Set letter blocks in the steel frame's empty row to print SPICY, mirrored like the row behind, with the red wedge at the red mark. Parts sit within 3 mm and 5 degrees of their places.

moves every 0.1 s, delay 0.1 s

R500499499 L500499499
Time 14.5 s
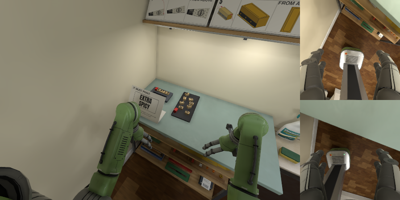C542 R585651323497600505598504483126t518426647i518574647m482574647r482426647e558616254 L481651336504600504600496500126t518574647i518426647m482426647r482574647e457617265 E509542

L501501496499499500500
L503502491499497500500
R499500499 L507506481497494500500
L512509470495491500500
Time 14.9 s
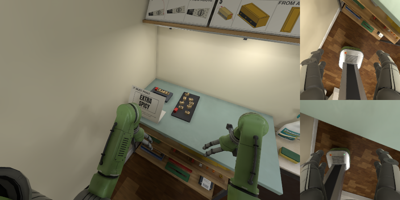C542 R585651323497600505598504483126t518426647i518574647m482574647r482426647e558616254 L482652333504600503600496503126t518574647i518426647m482426647r482574647e457618264 E509542

L516512460492487500500
L519514453491485500500
L521516450490484499500
L521517448490483499500
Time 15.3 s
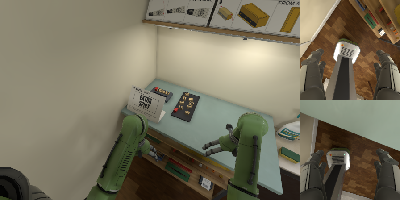C542 R585651323497600505598504483126t518426647i518574647m482574647r482426647e558616254 L490658314505600492597497525126t518574647i518426647m482426647r482574647e454620254 E509542

L521516448490483498500
L521516448490483497500
L519515451490484496500e485514482
L517514456491486496500
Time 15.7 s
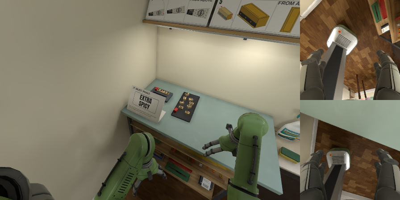C542 R585651323497600505598504483126t518426647i518574647m482574647r482426647e558616254 L498664295511598482589499546126t518574647i518426647m482426647r482574647e450624247 E509542

Re500499500 L513511466494489497500e488513488
L509506477496493498500
L505503487497496498500
hold
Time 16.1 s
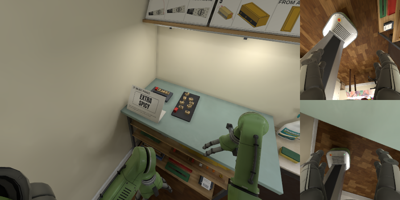C542 R585651323497600505598504483126t518426647i518574647m482574647r482426647e558615254 L504667282517596476582500558126t518574647i518426647m482426647r482574647e445629242 E509542

hold
L500500500500500500500
hold
hold
R500496499e500497500 L499496499e500497500
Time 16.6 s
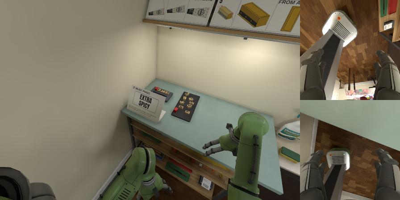C542 R585651323497600505598504483126t518426647i518574647m482574647r482426647e558615254 L504668282518595476581500558126t518574647i518426647m482426647r482574647e444630241 E509542

R500489499e500491500 L499489499e500490500
R500481499e500483500 L500481499e500483500
R499476499e500478500 L500477499e501479501
R499475499e500477500 L499476499e500477500
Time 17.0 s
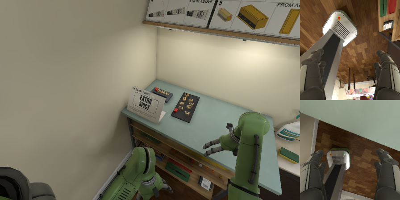C542 R585650323497600505598504483126t518426647i518574647m482574647r482426647e558615254 L504667281518595476581500558126t518574647i518426647m482426647r482574647e444629241 E509542

R499480499e500480500 L499480499e500479500
R500488499e499486499 L500488499e499485499
Re500494499 Le500493500
hold
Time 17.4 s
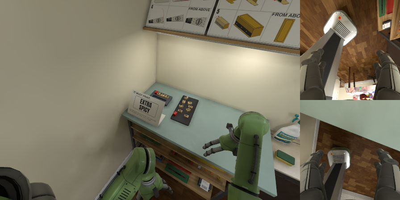C542 R585651323497600505598504483126t518426647i518574647m482574647r482426647e558615254 L504667282518595476581500558126t518574647i518426647m482426647r482574647e444630241 E509542

hold
hold
L499499499
B503502503
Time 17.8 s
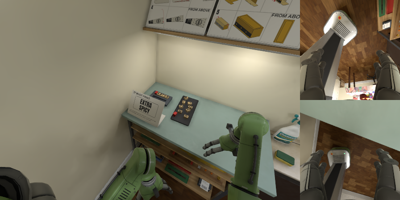C542 R585651323497600505598504483126t518426647i518574647m482574647r482426647e558615254 L504668282518595476581500558126t518574647i518426647m482426647r482574647e444629241 E509542

B512506513
B525513526
B537519539
B545524547
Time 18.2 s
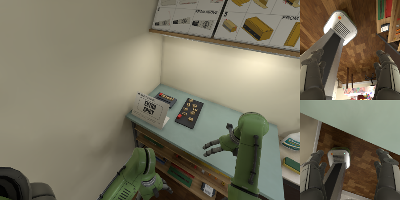C542 R584650325496600506598505483126t518426647i518574647m482574647r482426647e558616255 L503667283517596477581500558126t518574647i518426647m482426647r482574647e444630243 E509542

B549527552
B549528553
B545525549
R499497494 B538520541
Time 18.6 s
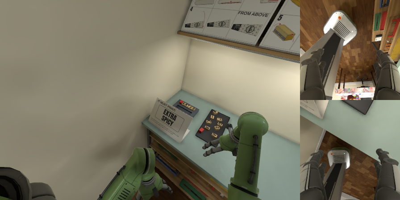C542 R585651322497600504598504483126t518426647i518574647m482574647r482426647e558615252 L504668280518595475581500558126t518574647i518426647m482426647r482574647e444629238 E509542

B527514529
B514508516
B506502507
B509497506
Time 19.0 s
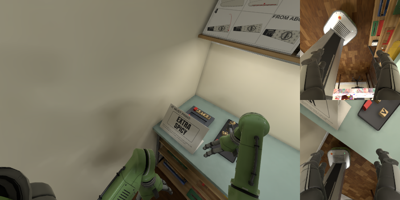C542 R585651322497600504598504483126t518426647i518574647m482574647r482426647e559615251 L504668280518595475581500558126t518574647i518426647m482426647r482574647e445629238 E509542

B519494512
B531492520
B541491526
B548490531
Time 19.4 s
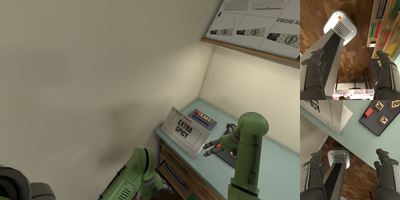C542 R585650325497600506598504483126t518426647i518574647m482574647r482426647e558616255 L504667283518596476581499558126t518574647i518426647m482426647r482574647e444630243 E509542

B553489534
B556488536
B556488536
B554489536
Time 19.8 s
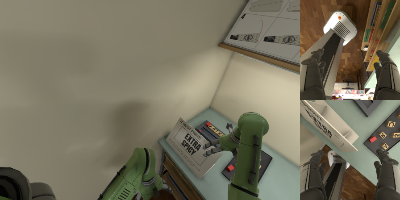C542 R585651323497600505598504483126t518426647i518574647m482574647r482426647e557615250 L504668281518595476581500558126t518574647i518426647m482426647r482574647e443629238 E509542

B551489534
B546490530
B540491526
B532493521
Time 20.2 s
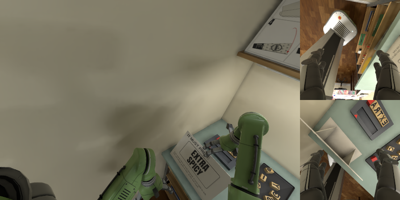C542 R585651323496600504598504483126t518426647i518574647m482574647r482426647e557615253 L504668281518595475581500558126t518574647i518426647m482426647r482574647e443629240 E509542

B522495515
B511497507
hold
hold
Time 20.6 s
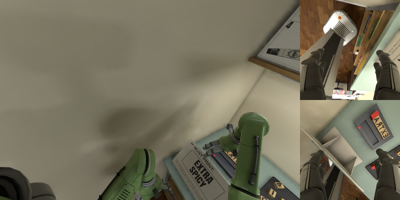C542 R585651322497600505598504483126t518426647i518574647m482574647r482426647e557615252 L504668280518595475581500558126t518574647i518426647m482426647r482574647e443629239 E509542

hold
hold
hold
hold
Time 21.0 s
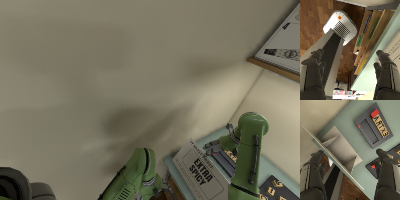C542 R585650324497600505598504483126t518426647i518574647m482574647r482426647e558615255 L504668282518595476581500558126t518574647i518426647m482426647r482574647e444629242 E509542

hold
hold
hold
E497500
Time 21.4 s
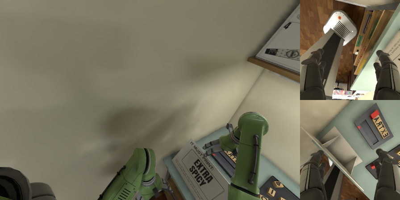C542 R585651323497600505598504483126t518426647i518574647m482574647r482426647e558615254 L504668281518595476581500558126t518574647i518426647m482426647r482574647e444629241 E509542

E481502
E452506
E417510
E386514
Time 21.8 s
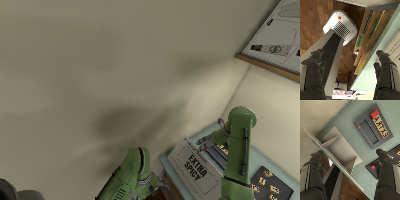C543 R575650332496600504600504493126t518426647i518574647m482574647r482426647e555615260 L499667282520595478575500567126t518574647i518426647m482426647r482574647e443629235 E503542

E365516
E357517
E364516
E384514
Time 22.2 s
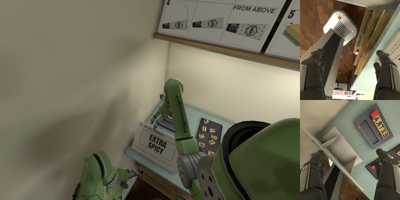C547 R510649357494600502588504547126t518426647i518574647m482574647r482426647e531614286 L472666275529595492528500596126t518574647i518426647m482426647r482574647e450628206 E471546

E416510
hold
hold
hold
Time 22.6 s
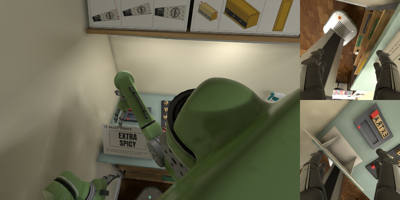C549 R467649354494600500567504574126t518426647i518574647m482574647r482426647e511613294 L459665263530595502494500600126t518574647i518426647m482426647r482574647e462627191 E451549

hold
hold
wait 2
R506502501501500501500t500504500i500496500m500496500r500504500 L499500503
R514505504503500503500t500510500i500490500m500490500r500510500 L498499507
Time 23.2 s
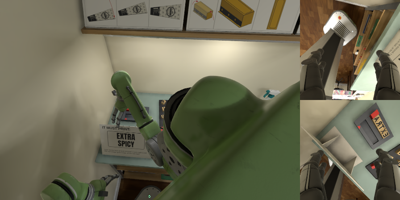C549 R465649353494600500566504575126t518426647i518574647m482574647r482426647e510613294 L459665262530595502492500600126t518574647i518426647m482426647r482574647e462627190 E450549

R527511509505501505500t500512500i500489500m500489500r500511500 L498499508
R539515513507501507500t500510500i500489500m500489500r500511500 L498500508
R549520516509501509500t500507500i500489500m500489500r500511500 L499500506
R555522518511502510500t500505500i500489500m500489500r500511500 L499499504
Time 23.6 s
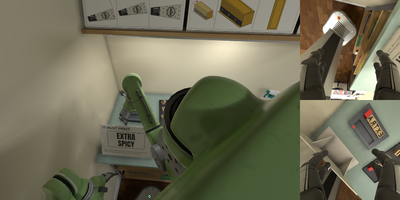C549 R475653357487599506566504575106t518439647i518561647m482561647r482439647e515621290 L458666266530595502492500600126t518574647i518426647m482426647r482574647e461627194 E450549

R557523519512502511500t500505500i500489500m500489500r500511500 L500499502
R558524519512501511500t500506500i500489500m500489500r500511500
R557524519512501510500t500507500i500489500m500489500r500511500
R557524519512502510500t500508500i500489500m500489500r500511500
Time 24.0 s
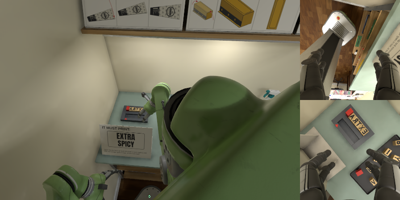C549 R501664367469592523567503574082t518447647i518546647m482546647r482454647e521634280 L457665267530595502492500600126t518574647i518426647m482426647r482574647e461627195 E450549

R558525520512502510500t500509500i500489500m500489500r500511500
R557525520512501510500t500509500i500489500m500489500r500512500
R555525519511501509500t500509500i500495500m500495500r500505500
R551524517510502508500t500510500i500495500m500495500r500505500
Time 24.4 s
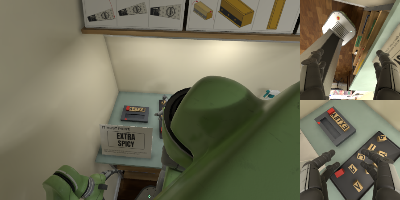C549 R521673375458583537568502573061t518457647i518534647m482534647r482466647e522638281 L457665267530595503492500600126t518574647i518426647m482426647r482574647e461627195 E450549

R541522514508502507500t500501499i500497499m500497499r500503499 L500500499
R529519510506501505500t500508498i500485496m500485496r500515496
R515514505504500502500t500503500i500499500m500499500r500501500
R505509501t500504501
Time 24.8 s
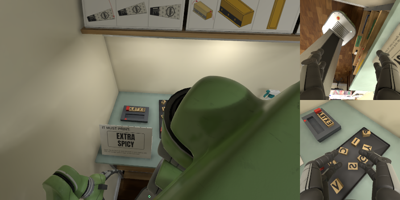C549 R538682381450573547569501572046t518465646i518527646m482527646r482473646e527640288 L457665267530595502492500600126t518574647i518426647m482426647r482574647e460627195 E450549

R500504499t500502501
R499501499
Rt500502500
hold
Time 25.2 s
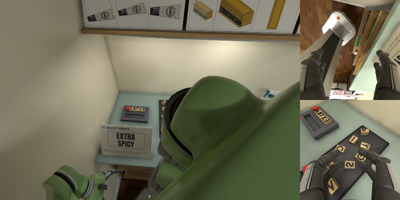C549 R540685382450572548569500573043t518470647i518529647m482529647r482471647e528640289 L457665267530595502492500600126t518574647i518426647m482426647r482574647e461627195 E450549

hold
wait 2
R499498499
L499499498
hold
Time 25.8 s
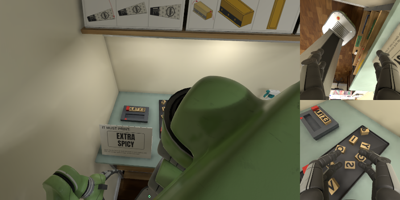C549 R540684382450572548569500572043t518471647i518529647m482529647r482471647e528640288 L457665267530595502492500600126t518574647i518426647m482426647r482574647e461627195 E450549

hold
L500500499
R500500499
R499504499500502500500
R498509500500503500500
R498513500500503500500
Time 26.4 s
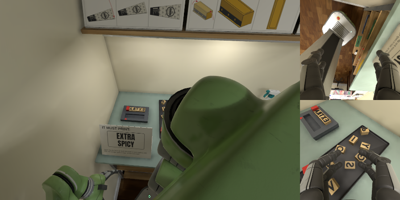C549 R540686382451572549570500571043t518471647i518529647m482529647r482471647e527641288 L457665267530595502492500600126t518574647i518426647m482426647r482574647e461627195 E450549

R499514499
R499512499501501500500
R499509499
R500505499
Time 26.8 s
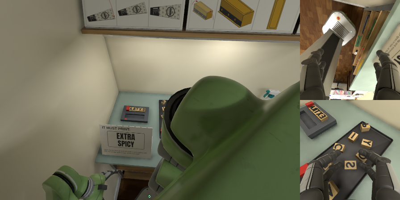C549 R539691382451572550572500570043t518471647i518529647m482529647r482471647e527642287 L457665267530595502492500600126t518574647i518426647m482426647r482574647e461627195 E450549

R500503499
hold
hold
hold
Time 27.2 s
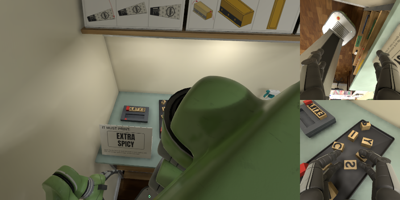C549 R539693382452572550572500570043t518471647i518529647m482529647r482471647e527642287 L457665267530595502492500600126t518574647i518426647m482426647r482574647e461627195 E450549

Rt500506500i500495500m500495500r500505500
hold
Rt500506500i500494500m500494500r500506500
Rt500504499i500495499m500495499r500505499
Rt500509497i500487496m500487496r500513496
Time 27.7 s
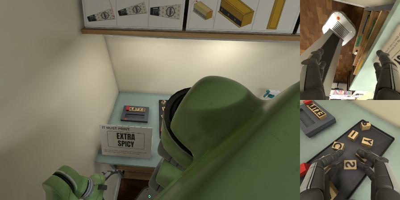C549 R539693382452572550572500570029t518478647i518523647m482524647r482476647e527642287 L457665267530595502492500600126t518574647i518426647m482426647r482574647e461627195 E450549

Rt500500499i500499500m500498500r500502500
R500497499t500497501m500498500
R500494499
R500488499
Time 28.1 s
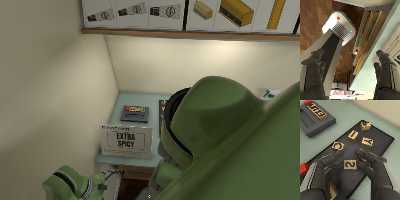C549 R539692382452572550572500570027t518478646i518521646m482524647r482476647e527642287 L457665267530595502492500600126t518574647i518426647m482426647r482574647e461627195 E450549

R500481500r500503499
R496476500500499500500m500497499
R488475499500496500500r500504499
R476479499501491500500m500496499
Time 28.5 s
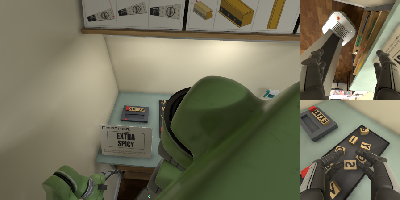C549 R538684382451572550571500570028t518477647i518522647m482524647r482476647e527641287 L457665267530595502492500600126t518574647i518426647m482426647r482574647e461627195 E450549

R462486501502486499500
R450492501502482499500r500504499
R442496500502479498500
R439499500503477499500m500496499r500505499
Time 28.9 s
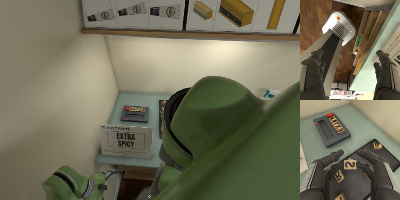C549 R521679383443572540555497584028t518477647i518522647m482523647r482476647e525640287 L457665267530595502492500600126t518574647i518426647m482426647r482574647e461627195 E450549

R438499501504477499500m500495499
R440499500503477500500
R443501500503479500500
R452503500503482500500r500505498
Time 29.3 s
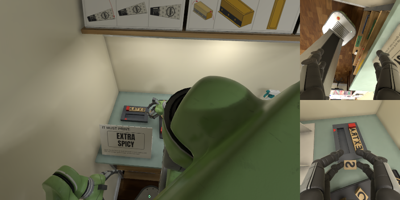C549 R495679382434572523524492597028t518477647i518522647m482523647r482477647e524639291 L457665267530595502492500600126t518574647i518426647m482426647r482574647e461627195 E450549

R465506500502487500500m500495499r500506498
R479507500501492501500m500494499
R491507499
R498504498501499500500
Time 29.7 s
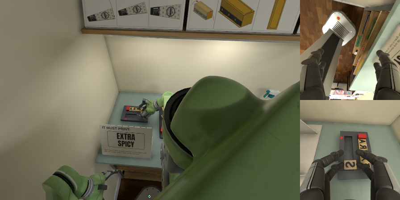C549 R482682382431571513508490599028t518477647i518522647m482523647r482477646e522639297 L457665267530595502492500600126t518574647i518426647m482426647r482574647e461627195 E450549

hold
R500500499500500500500
Rm500493498r500506499
hold
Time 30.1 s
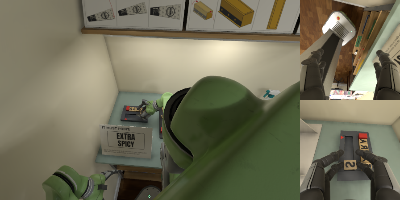C549 R481683382431571513508489599028t518477647i518522647m482523647r482477646e522639297 L457665267530595502492500600126t518574647i518426647m482426647r482574647e461627195 E450549

hold
Rm500493498
R501501498r500507498
R501506498500501499500
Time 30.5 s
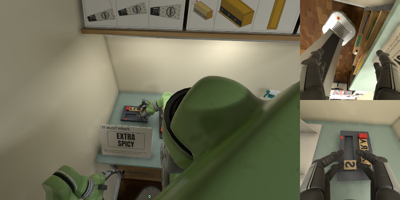C549 R481683382431571513508489599028t518477647i518522647m482523647r482477647e522639297 L457665267530595502492500600126t518574647i518426647m482426647r482574647e461627195 E450549

R500509498500501498500m500493498
R500508499
R499506499500500498500m500492498r500508498
R499504499500500497500
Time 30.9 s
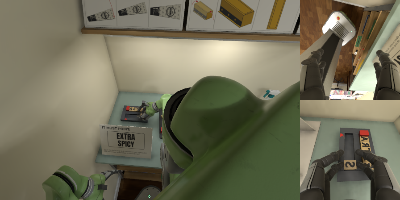C549 R482687382433573513508490599028t518477647i518522647m482523647r482477647e522640296 L457665267530595502492500600126t518574647i518426647m482426647r482574647e461627195 E450549

R499503498
R500501497
R501501497499500500500
R501501500496500500500
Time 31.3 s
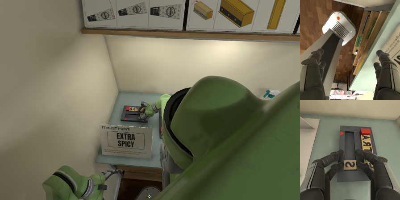C549 R481688381434574513508490599028t518477647i518522647m482523647r482477647e522640296 L457665267530595502492500600126t518574647i518426647m482426647r482574647e461627195 E450549

R502501501494500500500r500508498
R503500502493501501500m500491498
R503500502494500501500
R502500500497500500500
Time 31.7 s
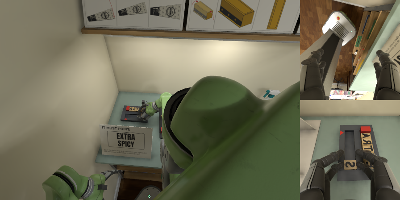C549 R482689382434575507509498600028t518477647i518522647m482523647r482477647e522639300 L457665267530595502492500600126t518574647i518426647m482426647r482574647e461627195 E450549

R500500499
Rm500491497r500509497
R499499499
hold
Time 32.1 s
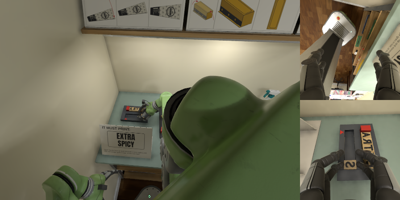C549 R482689382434575506508500600028t518477647i518522647m482523647r482477647e522638302 L457665267530595502492500600126t518574647i518426647m482426647r482574647e461627195 E450549

hold
hold
Rt500495500i500506500m500497498r500503498
Rt500493500i500508500m500500498r500500498
Rm500501498r500499499
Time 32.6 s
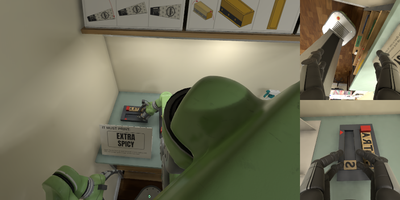C549 R482689382434575506508500600034t518475647i518525647m482523646r482477646e522638302 L457665267530595502492500600126t518574647i518426647m482426647r482574647e461627195 E450549

Rm500501499r500499499
Ri500501500m500502500r500498500
Rm500503501r500497500
Rm500504501r500496501
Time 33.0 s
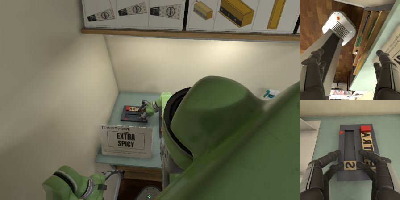C549 R482689382434575506508500600043t518471647i518529647m482525645r482475645e522638302 L457665267530595502492500600126t518574647i518426647m482426647r482574647e461627195 E450549

Rm500504501
hold
hold
R500496499m500502501
R501492499
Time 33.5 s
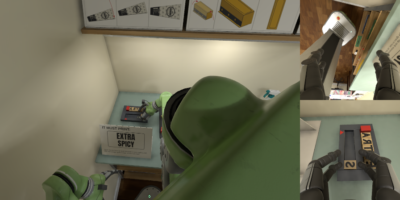C549 R482689382434575506508500600043t518471647i518529647m482529646r482471646e522638302 L457665267530595502492500600126t518574647i518426647m482426647r482574647e461627195 E450549

R504486502500501500500
R509483507500504500500
R519484516500508499500
R528488525500511498500e507497513
